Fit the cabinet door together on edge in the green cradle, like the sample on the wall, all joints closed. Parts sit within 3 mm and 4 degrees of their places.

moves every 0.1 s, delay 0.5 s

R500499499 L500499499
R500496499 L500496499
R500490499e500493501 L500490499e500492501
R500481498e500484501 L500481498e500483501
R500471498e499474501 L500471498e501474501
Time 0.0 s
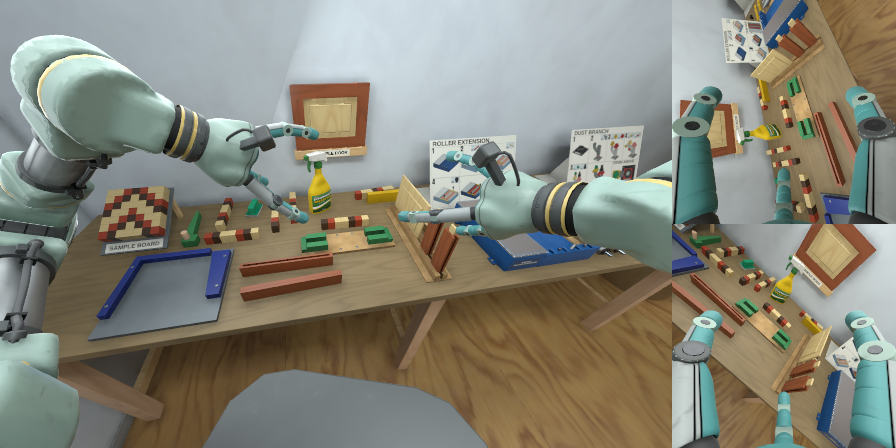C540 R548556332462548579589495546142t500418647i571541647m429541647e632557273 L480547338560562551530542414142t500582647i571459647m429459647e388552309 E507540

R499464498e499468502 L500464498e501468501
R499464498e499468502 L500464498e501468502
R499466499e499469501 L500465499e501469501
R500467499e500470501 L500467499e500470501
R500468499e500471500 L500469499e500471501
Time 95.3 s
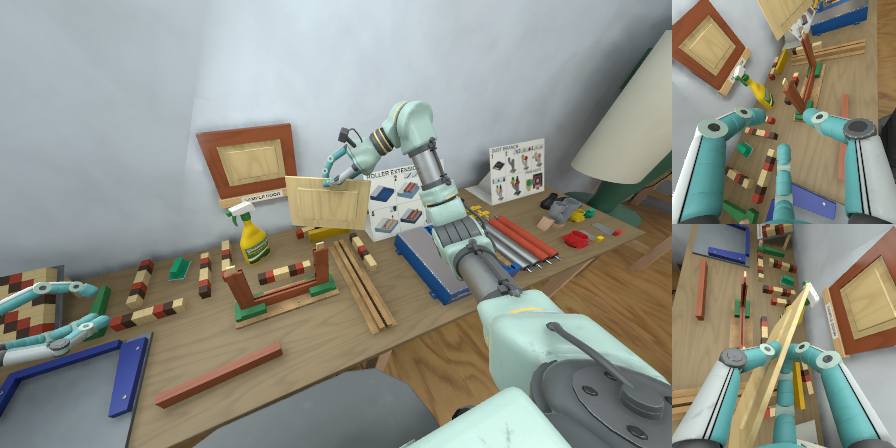C540 R494572380423564502504502600001t500489646i505505645m495505646e566583336 L396589298549547573583500444050t500533647i528484647m472483647e361552185 E479540

R482512482501488500500
R489509488
hold
hold
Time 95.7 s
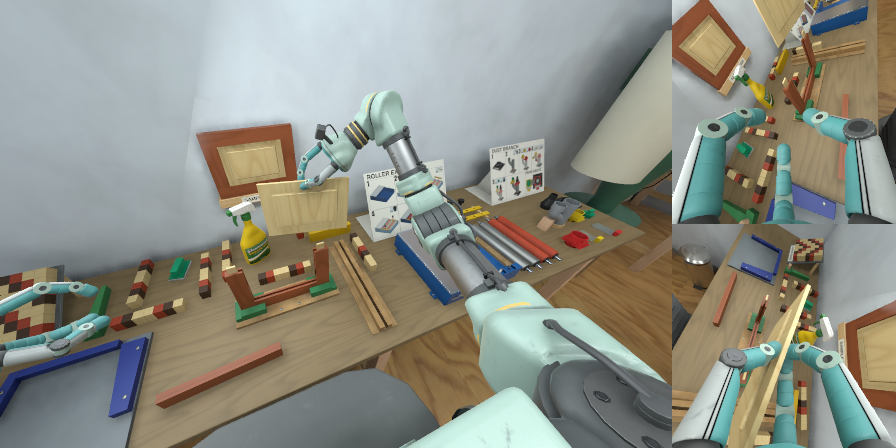C540 R480570372425564482478501597001t500489646i505505645m495505646e555578339 L396590298549547573583500444050t500533647i528484647m472483647e362552185 E479540

hold
hold
hold
hold
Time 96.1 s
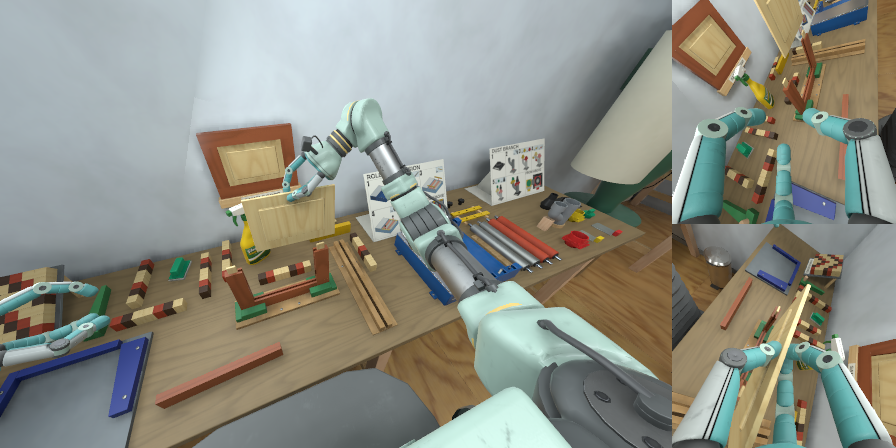C540 R473574366429564472464501593001t500489646i505505645m495505646e550579339 L396589298550547573583500444050t500533647i528484647m472483647e362552185 E479540

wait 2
R495498495
R488499492
R480499488e480504498
R476500486e475506497
R474500486e474505497
R476502486500499500500
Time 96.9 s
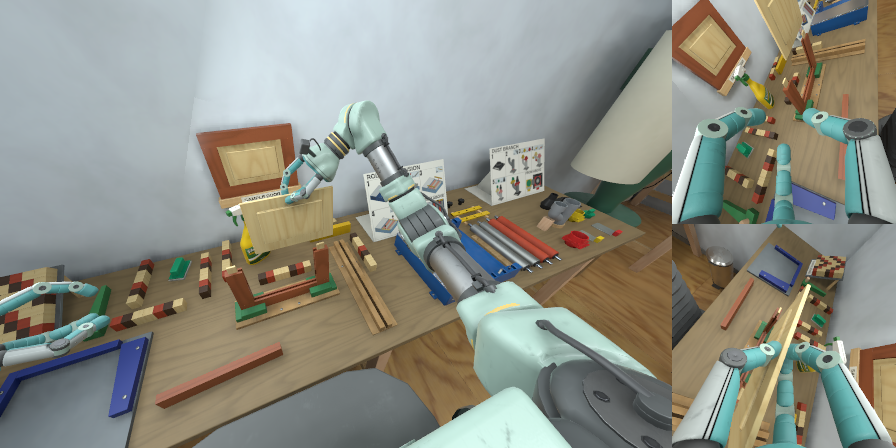C540 R472575365429564471463501593001t500489646i505505645m495505646e549580339 L396589298549547573583500444050t500533647i528484647m472483647e362552185 E479540

R482504489
R489506492
R495505496500500501500
hold
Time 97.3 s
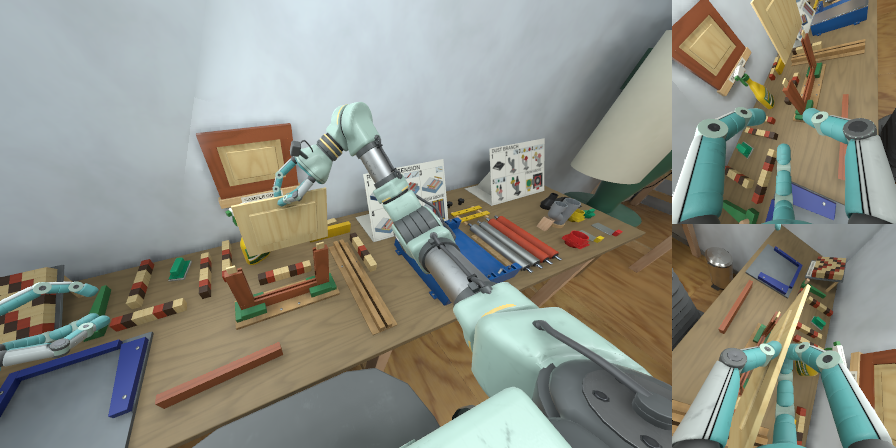C540 R467575363429565471463501593001t500489646i505505645m495505646e545581338 L396589298549547573583500444050t500533647i528484647m472483647e361552185 E479540

hold
R502499499
hold
hold
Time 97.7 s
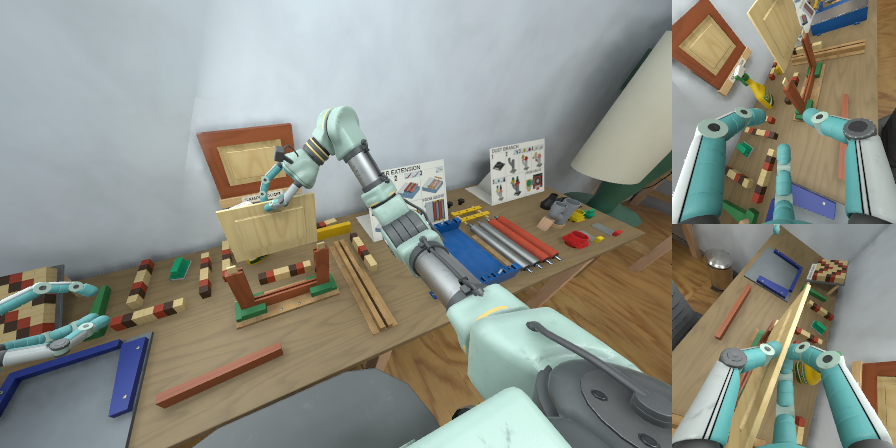C540 R460577359430565470462501592001t500489646i505505645m495505646e540583337 L397589298550547573583500444050t500533647i528484647m472483647e362552185 E479540

R503502499
R504506499
R504510499
R503511499
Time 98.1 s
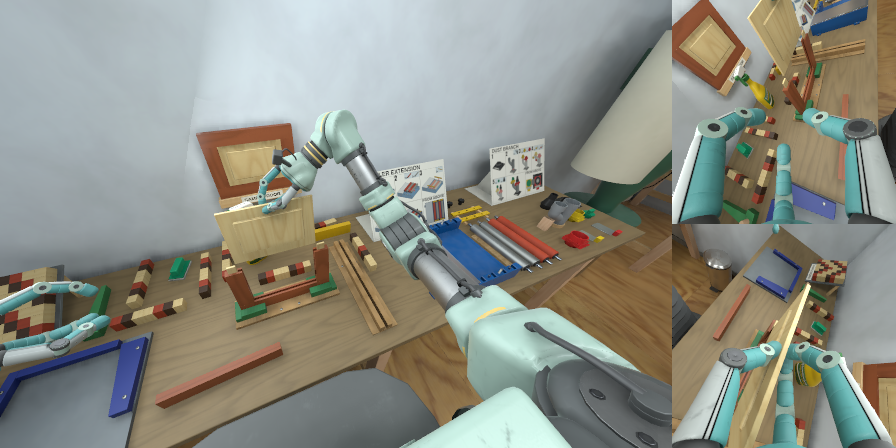C540 R459578359429564470462501593001t500489646i505505645m495505646e539584337 L396589298550547573583500444050t500533647i528484647m472483647e362552185 E479540

R502512499
R502512499
R501513498
R502512499
R502513499
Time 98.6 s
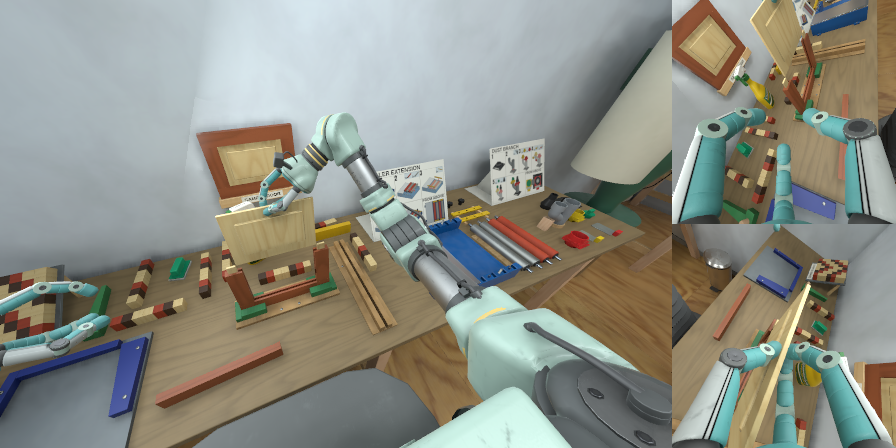C540 R460580359429564470462501593001t500489646i505505645m495505646e540585336 L396589298549547573583500444050t500533647i528484647m472483647e362552185 E479540

R502512499
R502508499
hold
hold
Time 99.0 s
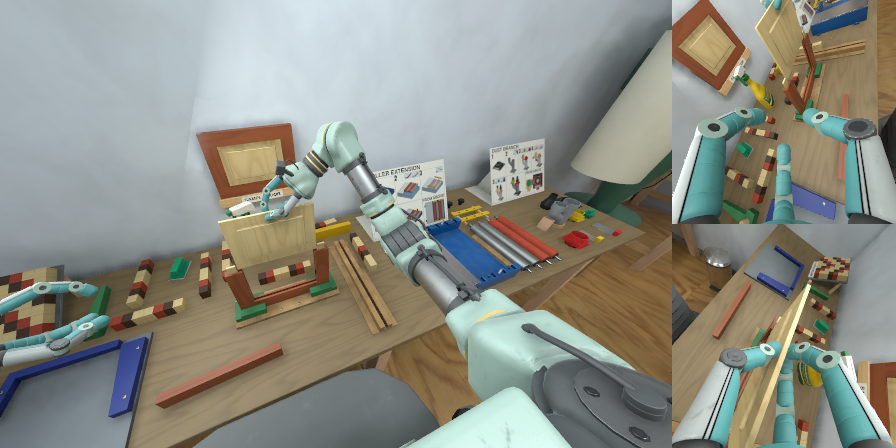C540 R460584359429564470462501593001t500489646i505505645m495505646e540588335 L396589298550547573583500444050t500533647i528484647m472483647e362552185 E479540

hold
hold
hold
hold
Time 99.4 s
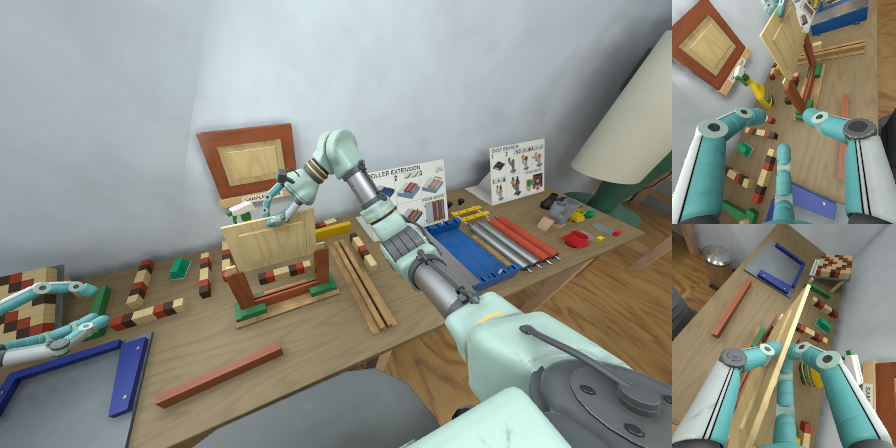C540 R460588359429564470462501593001t500489646i505505645m495505646e541591334 L396589298549547573583500444050t500533647i528484647m472483647e362552185 E479540

R501508499500500499500e493506496
R500518499
R499532499
R500541499
R501547499
R502549499e494529482
R502549499e492528481
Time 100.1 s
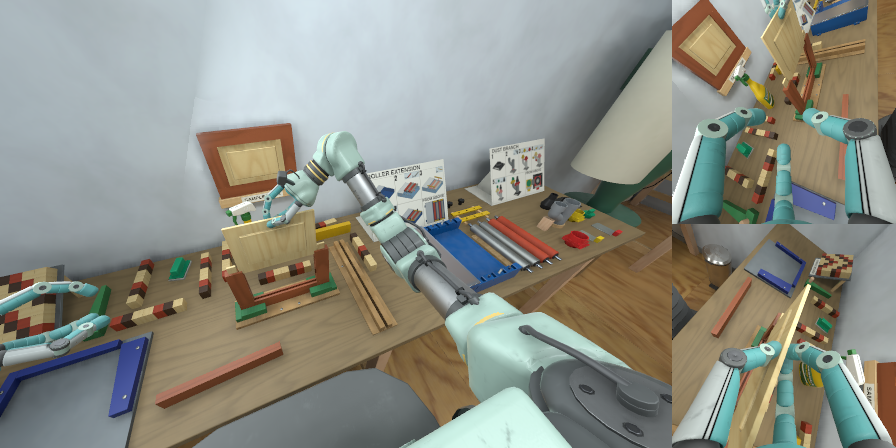C540 R460591359430565470462501593001t500489646i505505645m495505646e540593333 L396589298549547573583500444050t500533647i528484647m472483647e362552185 E479540

R502548499e490526481
R502543499
R501535499
R501522499
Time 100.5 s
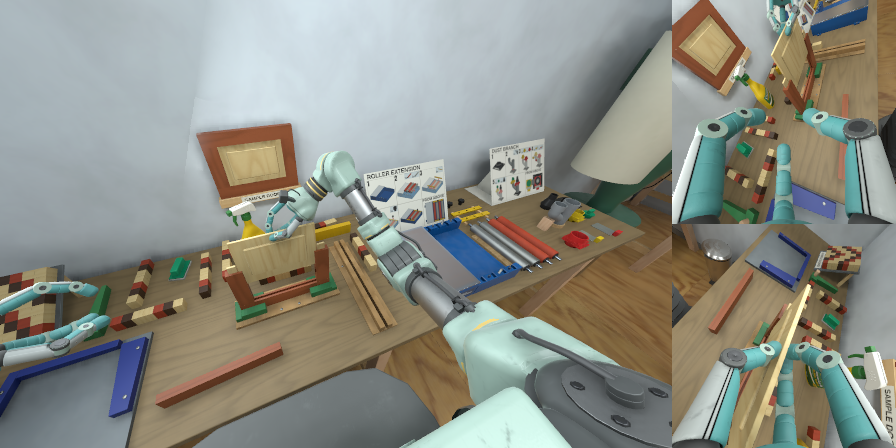C540 R459602359430565470462501593001t500489646i505505645m495505646e539599330 L396589298549547573583500444050t500533647i528484647m472483647e362552185 E479540

hold
R502503499
hold
hold
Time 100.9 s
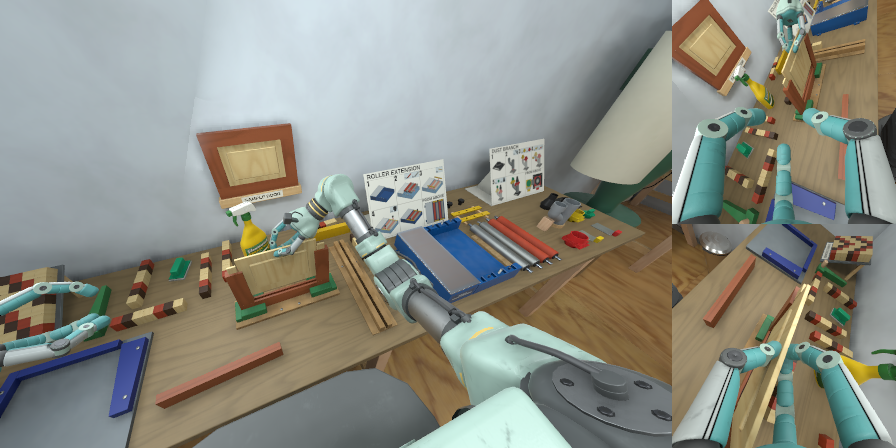C540 R459617359430565470462501592001t500489646i505505645m495505646e537608324 L396590298549547573583500444050t500533647i528484647m472483647e362552185 E479540

hold
hold
R502500499
R502502499
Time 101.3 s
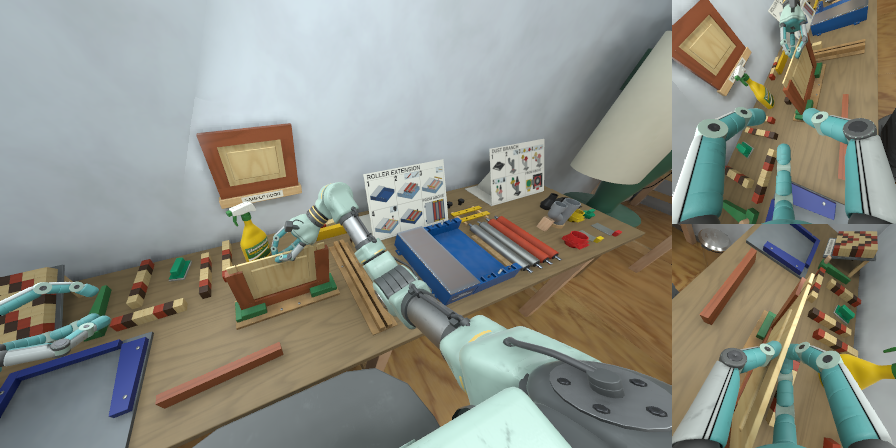C540 R459622359430565470462501593001t500489646i505505645m495505646e537610322 L396590298549547573583500444050t500533647i528484647m472483647e362552185 E479540

R502504499
R502505499
R501505499
R501505499
R501504499
R502504499
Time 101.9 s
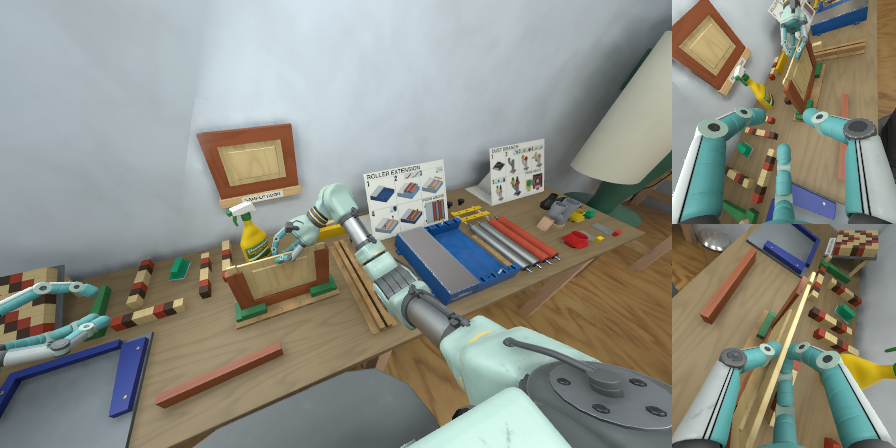C540 R459623359430565470462501593001t500489646i505505645m495505646e537611322 L396590298550547573583500444050t500533647i528484647m472483647e362552185 E479540

R502505499
R502506499
hold
R502498499500500500500
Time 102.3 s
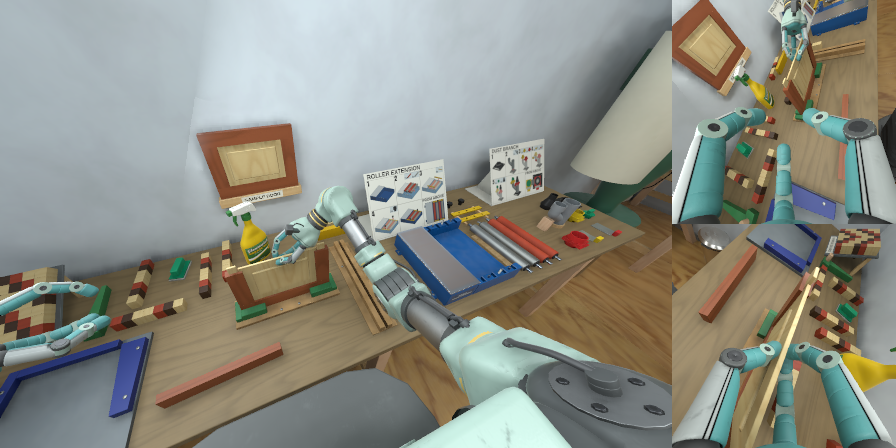C540 R459625359430565470462501593001t500489646i505505645m495505646e537612321 L396590298550547573583500444050t500533647i528484647m472483647e362552185 E479540

Rm528482474
R501498500
hold
hold
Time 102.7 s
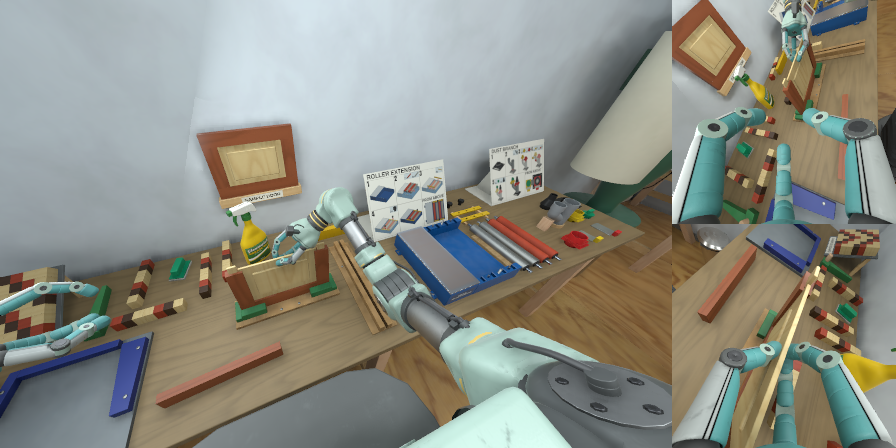C540 R459626359429564470462501593001t500489646i505505645m496505646e537612321 L396590298549547573583500444050t500533647i528484647m472483647e361552185 E479540

hold
Rt500514493i485490489m516490489
Rt500501500i499500500m501500500
Rt500499500i501501500m499501500
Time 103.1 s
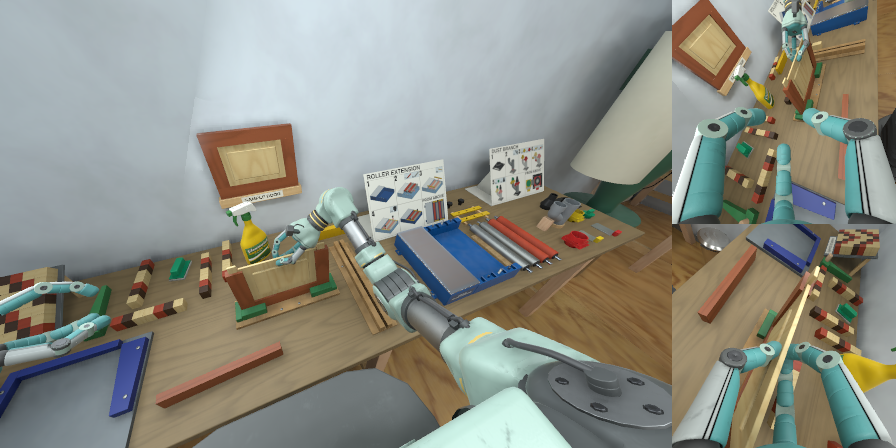C540 R459625359429564470462501593001t500489646i505505645m495505646e537612321 L396590298550547573583500444050t500533647i528484647m472483647e362552185 E479540

Rt500498499i502501499m498501499
Rt500497499i503501499m498501499
Rt500493500i508503500m492504500
Rt500484500i515507501m484507501
Rt500485500i517508501m482508501
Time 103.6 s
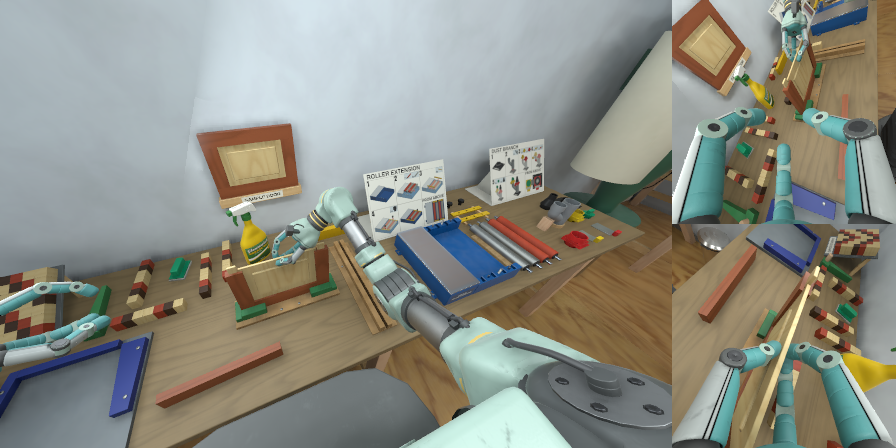C540 R459625359429564470462501593004t500487647i506506646m494506647e537612321 L396590298549547573583500444050t500533647i528484647m472483647e361552185 E479540

hold
hold
hold
hold
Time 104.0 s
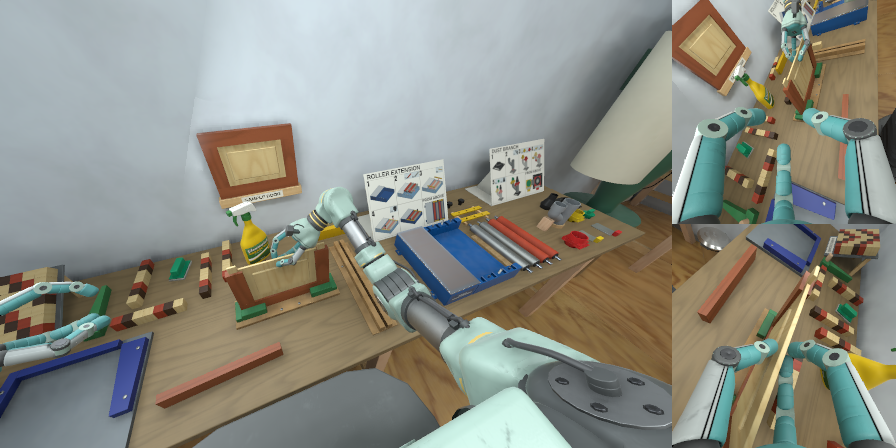C540 R459625359429564470462501593016t500481647i512508645m489509646e537612321 L396590298550547573583500444050t500533647i528484647m472483647e362552185 E479540

R504495500
R507488501
R511475503
R514461504
R509454496e509481515
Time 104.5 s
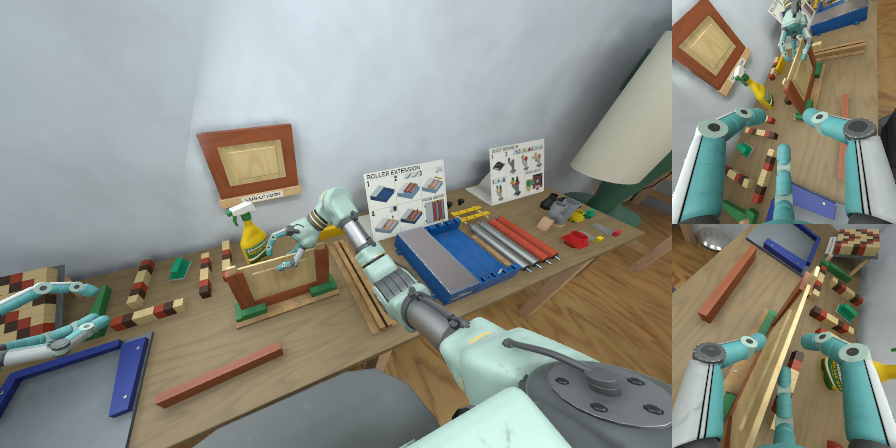C540 R459625359429564470462501593046t500468647i527516646m473516647e537612321 L396590298549547573583500444050t500533647i528484647m472483647e362552185 E479540

R496455479e502488509
R482464460e494499500
R471477446e487509492
R465491440e482517484
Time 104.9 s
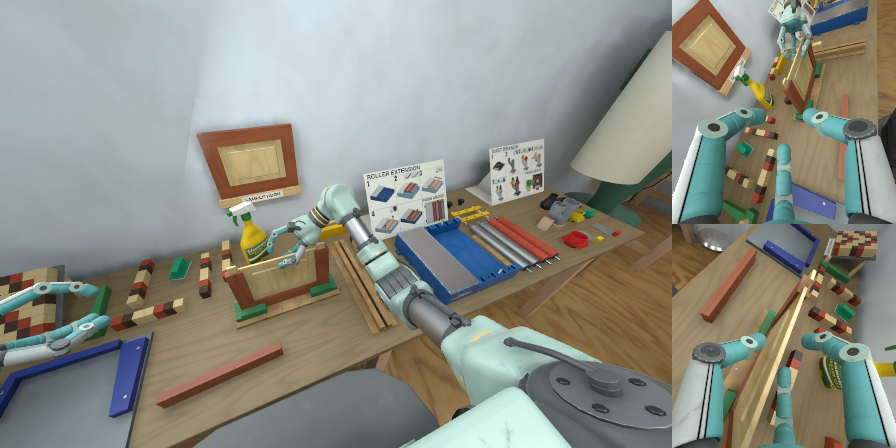C540 R461622360429564471462501593047t500468647i527516646m473516647e538611322 L396590298550547573583500444050t500533647i528484647m472483647e362552185 E479540

R464504439500499501500e478524477
R465516441e476529471
R467526444e475532464
R469535448499499502500e475535458
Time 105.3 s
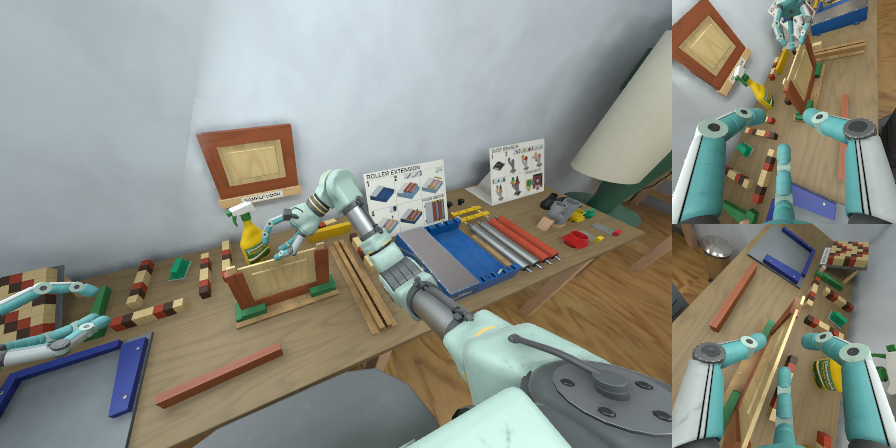C540 R458608352429565471462501593047t500468647i527516646m473516647e539608324 L396590298549547573583500444050t500533647i528484647m472483647e361552185 E479540

R471541451e476536453
R474547454e478535449
R476551457500499501500e480534446
R478554460500499502500e483531444
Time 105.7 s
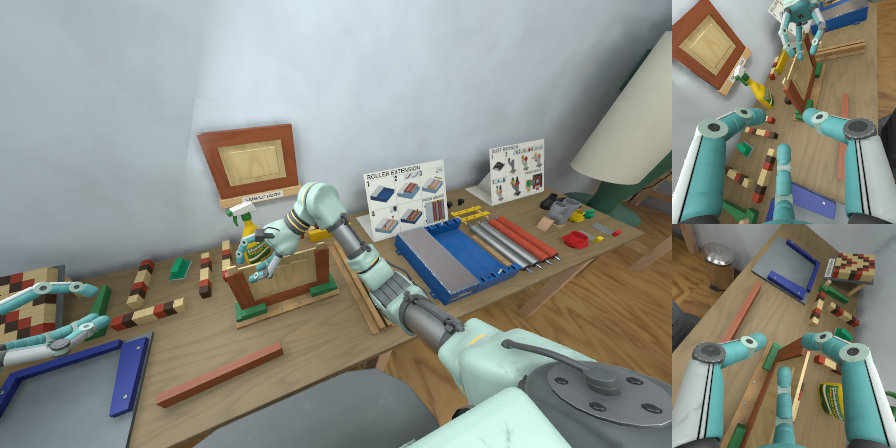C540 R448610336429564470462501592047t500468647i527516646m473516647e535613320 L396590298549547573583500444050t500533647i528484647m472483647e362552185 E479540

R480557462500499502500e485528444
R483557464500499502500e488524446
R485554466500499502500e490519451
R488547471500499502500e495514462
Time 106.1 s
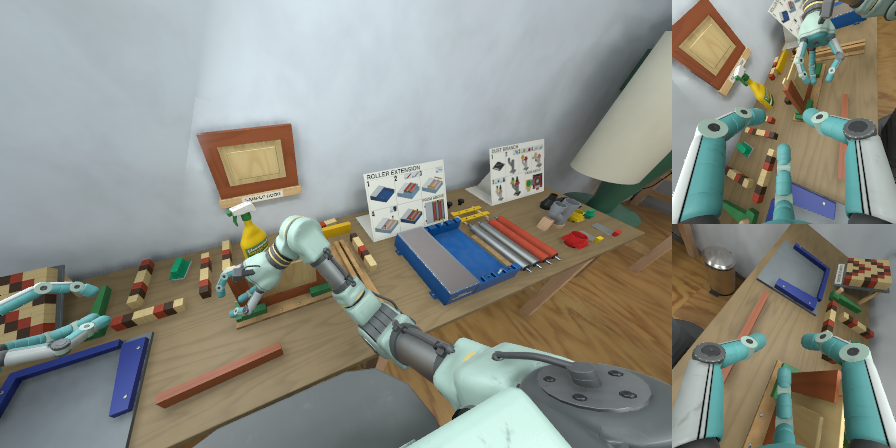C540 R438625319429563469461501592047t500468647i527516646m473516647e527627302 L397590298550547573583500444050t500533647i528484647m472483647e362552185 E479540

R491536477e502509478
R495525484e505505491
hold
R500505496
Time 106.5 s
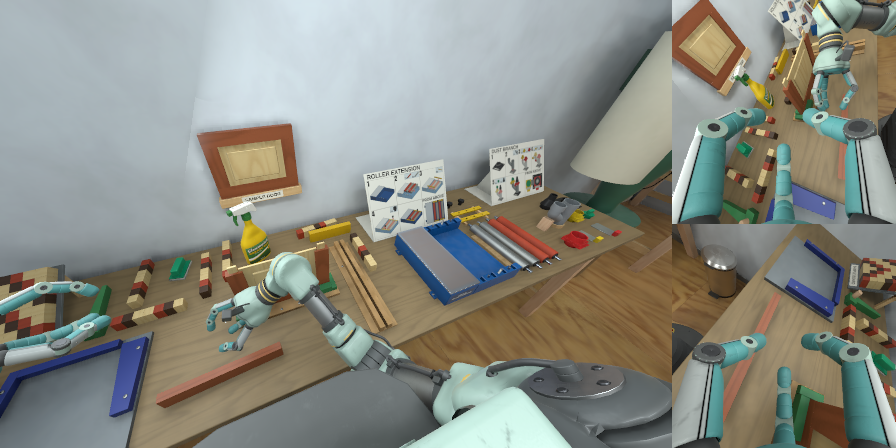C540 R432641310428562468460500592047t500468647i527516646m473516647e524633289 L397590298550547573583500444050t500533647i528484647m472483647e362552186 E479540

hold
hold
hold
hold
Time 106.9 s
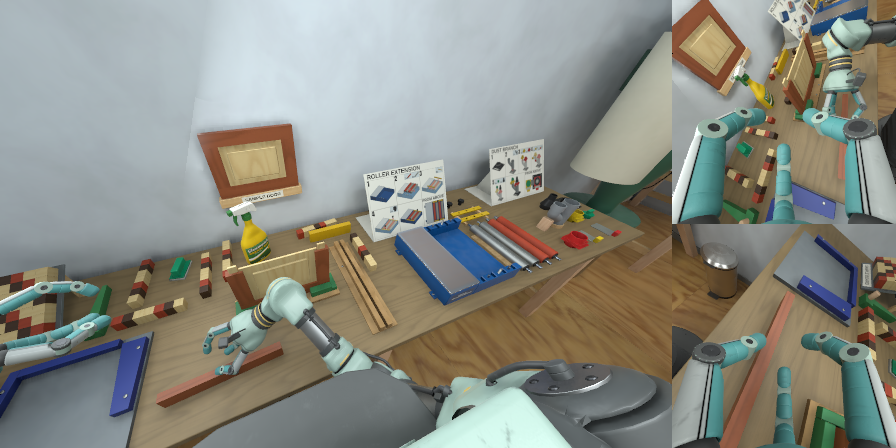C540 R429653303427561468459500591047t500468647i527516646m473516647e524638280 L397590298550547573583500444050t500533647i528484647m472483647e362552186 E479540

hold
R497506498
R492513496499500501500
R488522494e494499497
R488525493e497499501
R490525494
R492523496
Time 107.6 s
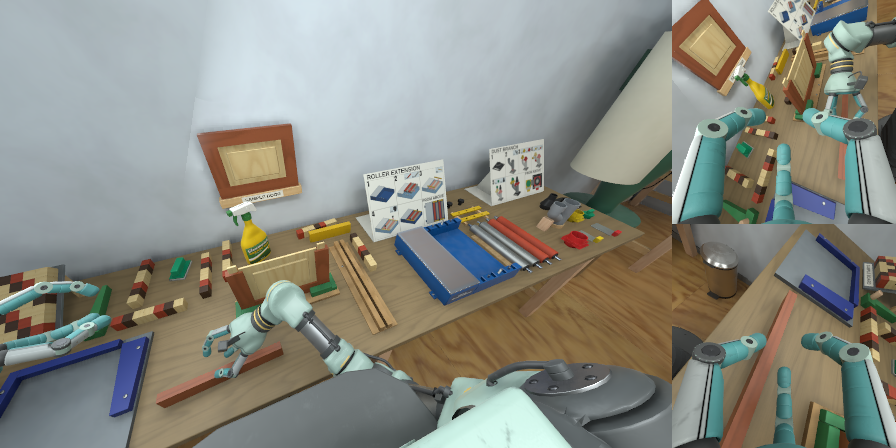C540 R428654302427561468459500591047t500468647i527516646m473516647e525638279 L397590298550547573583500444050t500533647i528484647m472483647e362552186 E479540

R494519496
R495516496e497498502
R497511497
hold
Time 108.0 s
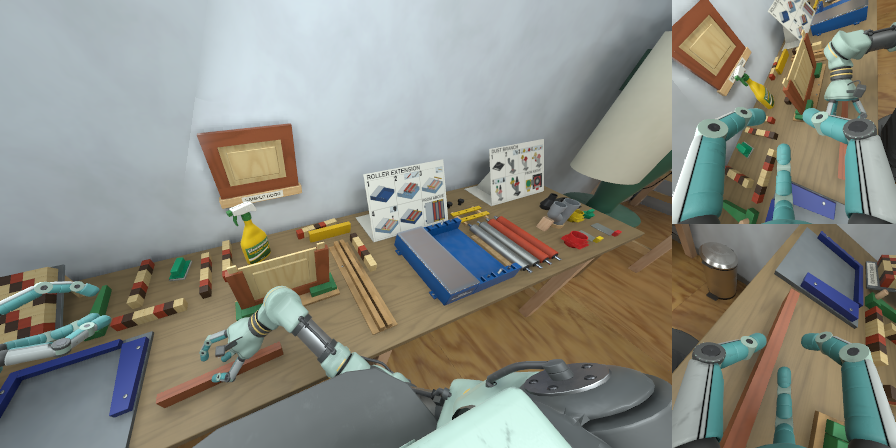C540 R425660301427560467459500591047t500468647i527516646m473516647e524638279 L397590298550547573583500444050t500533647i528484647m472483647e362552186 E479540

hold
hold
hold
Rt500505500i496498500m505497500
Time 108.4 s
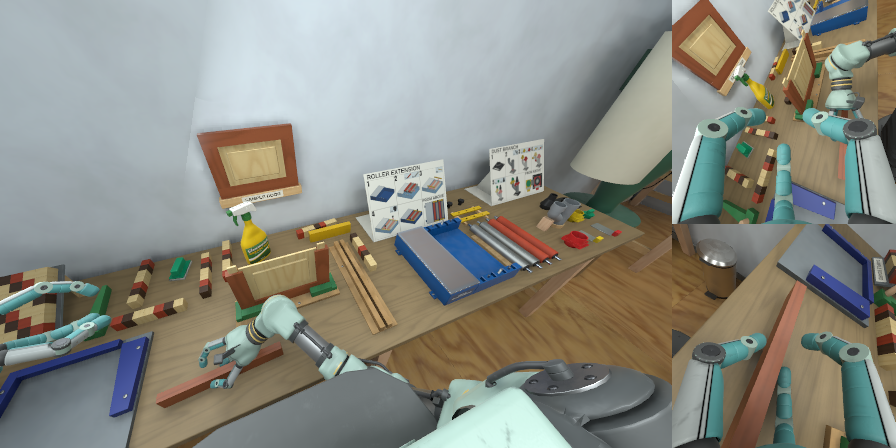C540 R422666300427560467459500591047t500468647i527516646m473516647e523638278 L397590298550547573583500444050t500533647i528484647m472483647e362552186 E479540

hold
Rt500505500i496498500m505497500
Rt500505500i496498500m505497499
Rt500505500i496498500m505497499
Rt500500501i496497500m505497500
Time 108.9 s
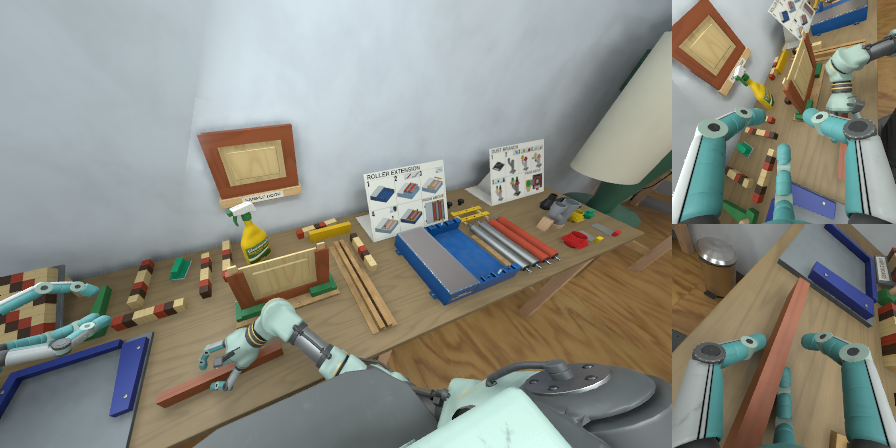C540 R422668300427560467459500591046t500469647i527516646m473516647e523638279 L397590298550547573583500444050t500533647i528484647m472483647e362552186 E479540

Rt500498500i496497500
Ri496497500m504497500
Ri496498500m504497500
Ri496498500m504497500
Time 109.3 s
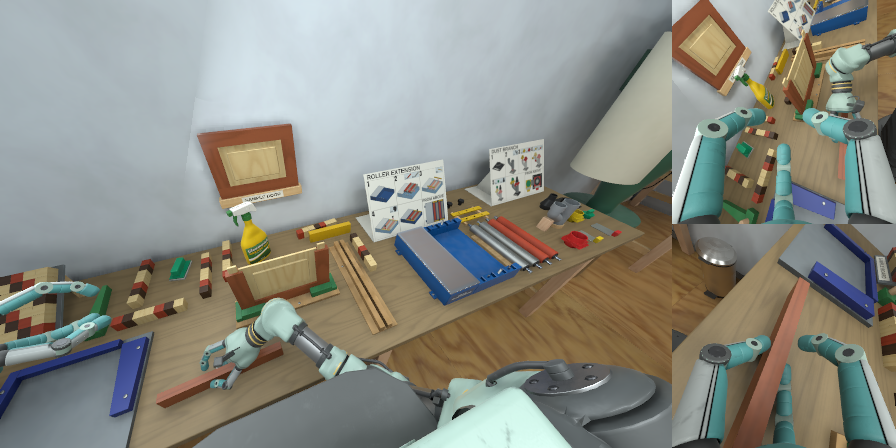C540 R422668300427560467459500591035t500475647i522513646m479513647e523638279 L397590298550547573583500444050t500533647i528484647m472483647e362552186 E479540

Ri496498500m505497500
Rt500501500i496498500m505497500
Ri496497500m505497500
Ri496497500m506496499
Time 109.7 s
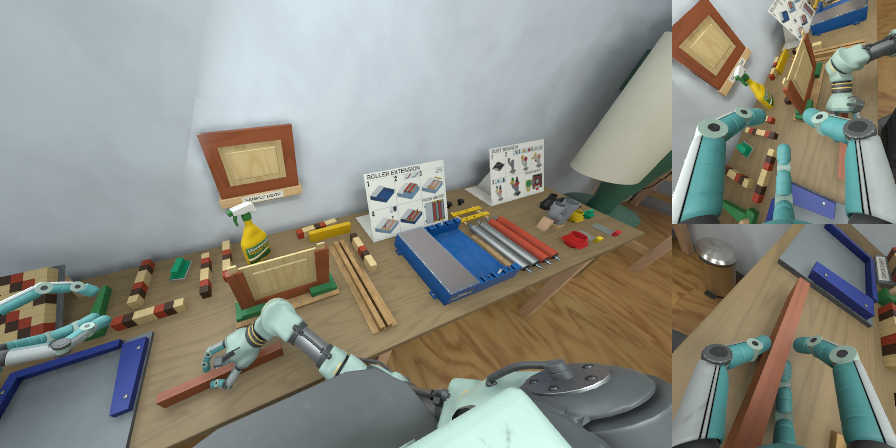C540 R422668300427560467459500591027t500474647i518510646m484510647e523638279 L397590298550547573583500444050t500533647i528484647m472483647e362552186 E479540

Ri496497500m502498499
Rt500508497i494496496m508495495
Rt500518492i483490487m519488486
Rt500527487i474484478m527482477
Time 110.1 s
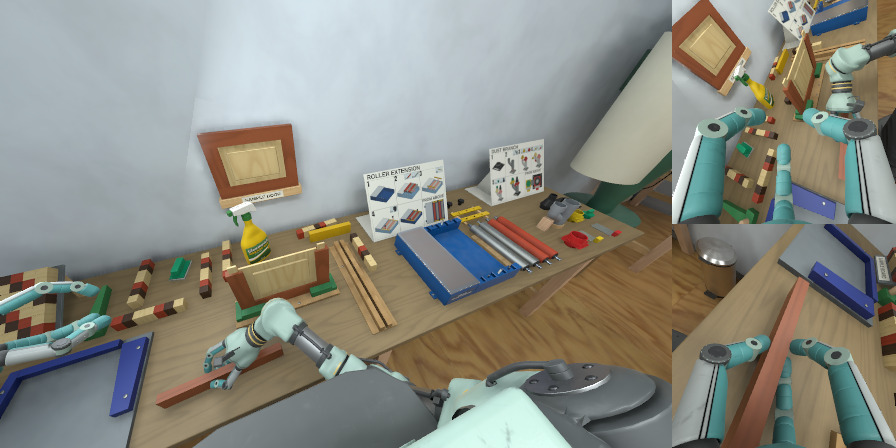C540 R422668300427560467459500591021t500473647i513508647m488507647e523638279 L397590298550547573583500444050t500533647i528484647m472483647e362552186 E479540

R501494499t500528485i475483478m526481476
R501488499i475484478m524482478
R501477499
R501467500t500527486m524481478
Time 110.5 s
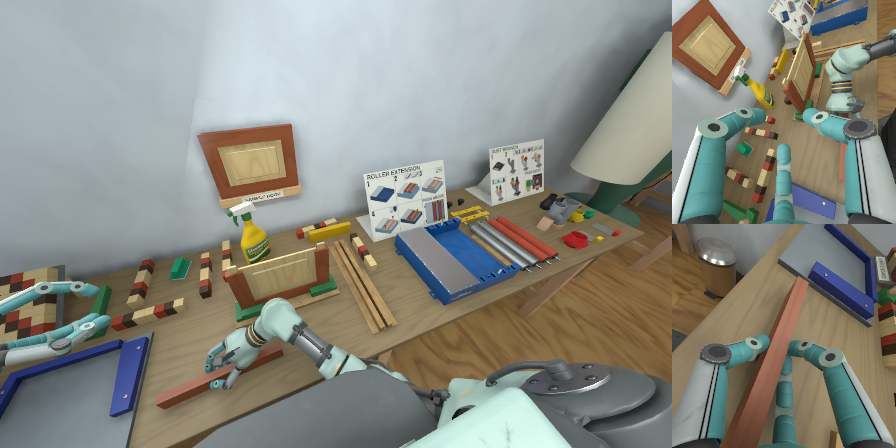C540 R422668300427560467459500591016t500473647i509506647m492506647e523638279 L397590298550547573583500444050t500533647i528484647m472483647e362552186 E479540

R501456500m526482475
R502445500
R502440499
R502439499e492488523
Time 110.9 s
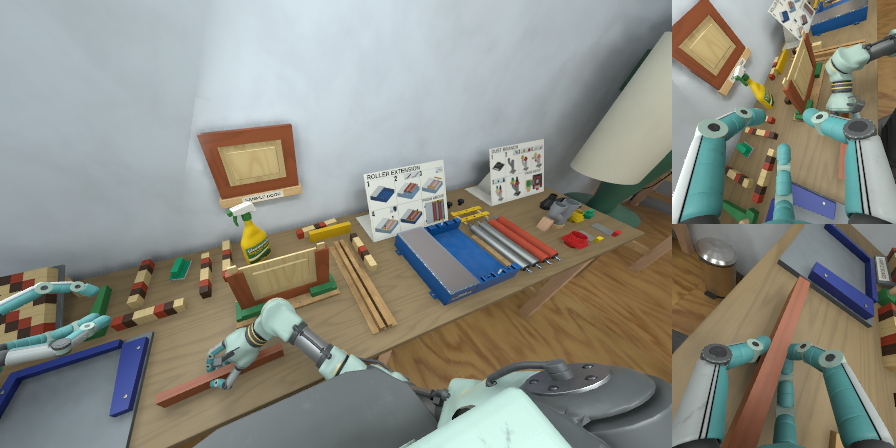C540 R422667299427560467459500591010t500476646i506505644m496505645e523638279 L397590298550547573583500444050t500533647i528484647m472483647e362552186 E479540

R502447499e491488520
R501457499
R501470499
hold
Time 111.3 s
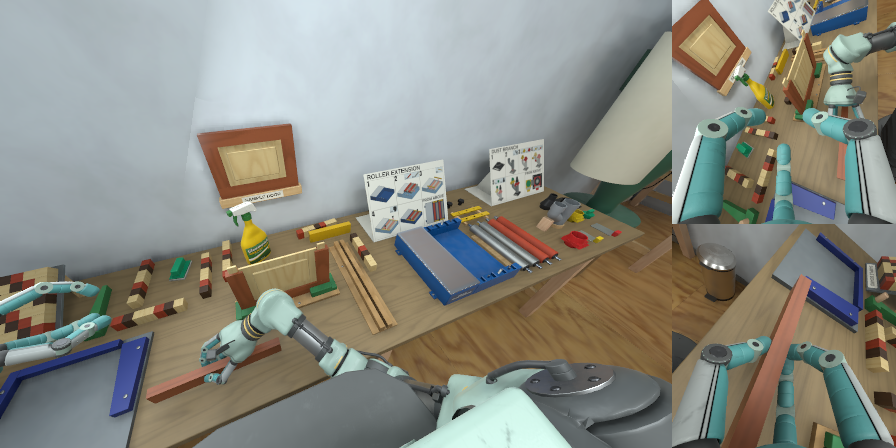C540 R422654300427560467459500591010t500476646i506506644m496506645e523636284 L397590298550547573583500444050t500533647i528484647m472483647e362552186 E479540

hold
hold
hold
R504491508
